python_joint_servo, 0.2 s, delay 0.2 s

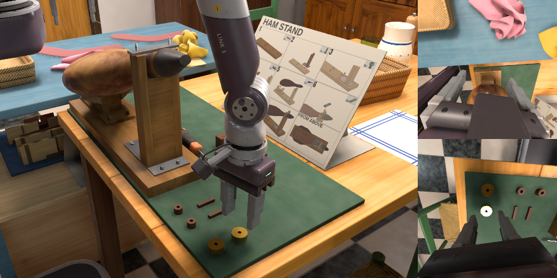R joints 46 62 33 68 0 17 -61, 338 -481 830, -1 1 -100, -26 97 1, 46. L joints 28 19 35 112 0 14 47, 325 331 1017, 0 0 -100, 97 -24 0, 94. Torso joints 855. Base. Camera -22 -930 1310, 47 73 -50, 84 -55 -1
right.servo_j([0.810, 1.084, 0.581, 1.188, -0.005, 0.304, -1.069])
right.gripper.move(0.046)
left.servo_j([0.497, 0.327, 0.612, 1.951, -0.002, 0.253, 0.828])
left.gripper.move(0.094)
torso.move(0.855)
base.move(0.000, 0.000, 0.000)

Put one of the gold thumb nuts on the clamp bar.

right.servo_j([0.812, 1.137, 0.577, 1.148, -0.009, 0.287, -1.066])
left.servo_j([0.497, 0.328, 0.612, 1.951, -0.005, 0.253, 0.832])
